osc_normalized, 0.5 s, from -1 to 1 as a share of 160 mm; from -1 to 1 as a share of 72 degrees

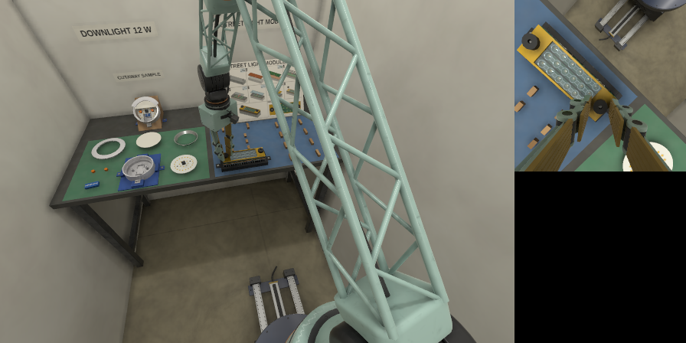R 792 178 77, -1 0 -100, -59 81 0, 34. Camera 57 193 755, 65 -14 -74, -21 -98 0

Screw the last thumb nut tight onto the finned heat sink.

[-0.001, -0.001, -0.002, 0.000, -0.001, 0.221, 0.81]
